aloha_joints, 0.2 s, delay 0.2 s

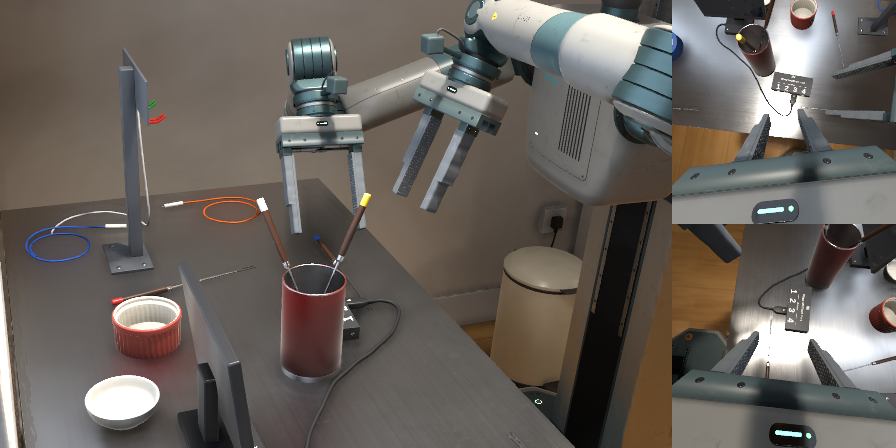R joints 65 11 -49 102 -105 95 -12, 581 98 93, 2 54 -84, 100 -4 0, 90. L joints 118 45 -95 138 90 -93 -71, 492 211 182, 41 11 -91, 30 -96 2, 50. Torso joints 615. Camera 969 1206 650, -31 -85 -43, -95 32 5
[2.054, 0.786, -1.650, 2.410, 1.571, -1.625, -1.239, 0.39, 1.129, 0.197, -0.853, 1.777, -1.832, 1.657, -0.202, 0.70, 0.615]

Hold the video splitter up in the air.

[2.054, 0.786, -1.650, 2.410, 1.571, -1.625, -1.239, 0.39, 1.130, 0.205, -0.848, 1.800, -1.818, 1.669, -0.186, 0.70, 0.615]
